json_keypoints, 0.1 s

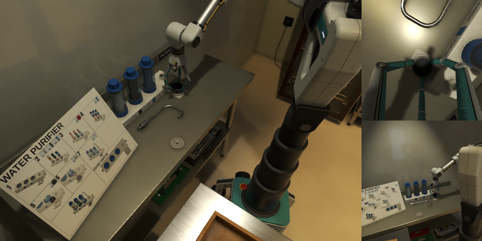R 507 -280 33, 0 0 -100, 90 -44 0, 50, tips 0 -30 199, 29 17 199, -27 16 199. Base. Camera 270 683 884, 15 -65 -74, -97 -23 0
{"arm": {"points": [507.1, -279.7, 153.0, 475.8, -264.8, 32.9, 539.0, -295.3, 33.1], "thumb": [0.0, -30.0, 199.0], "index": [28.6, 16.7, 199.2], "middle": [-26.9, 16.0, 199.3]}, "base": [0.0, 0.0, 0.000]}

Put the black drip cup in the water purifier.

{"arm": {"points": [506.8, -280.0, 143.6, 482.3, -268.2, 23.5, 532.2, -292.3, 23.8], "thumb": [0.0, -16.2, 195.7], "index": [11.0, 6.0, 194.3], "middle": [-9.4, 5.8, 194.3]}, "base": [0.1, -0.1, 0.000]}
